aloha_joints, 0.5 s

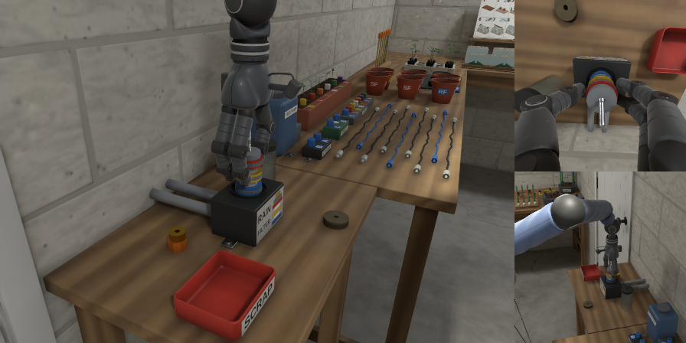R joints 124 14 -116 106 -64 27 75, 701 51 125, 1 0 -100, -27 96 0, 51, tips 0 -38 177, 15 36 178, -15 36 178. Torso joints 515. Camera 272 492 398, 61 -67 -42, -73 -68 2
[2.171, 0.236, -2.023, 1.846, -1.125, 0.467, 1.309, 0.34, 0.000, -0.038, 0.177, 0.015, 0.036, 0.178, -0.015, 0.036, 0.178, 0.515]

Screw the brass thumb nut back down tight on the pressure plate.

[2.254, 0.234, -2.029, 1.826, -1.122, 0.561, 0.996, 0.34, 0.000, -0.038, 0.177, 0.015, 0.036, 0.178, -0.015, 0.036, 0.178, 0.516]
